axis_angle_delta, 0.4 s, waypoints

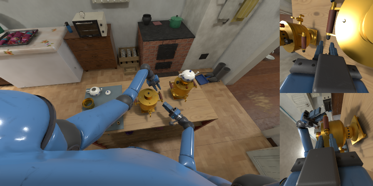R 514 -81 166, 57 82 3, 3 2 -100, 22. L 646 -4 185, -5 -56 -83, -31 80 -52, 23. Base. Head 14 56. Camera 100 17 881, 55 14 -83, 25 -97 0

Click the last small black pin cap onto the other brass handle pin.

right position: -0.1 0.4 -0.2; rotation: -0.02 0.04 -1.00 15.5
left position: 0.7 -0.4 -1.4; rotation: 0.44 -0.73 0.53 9.8
base: 0.0 -0.1 0.0
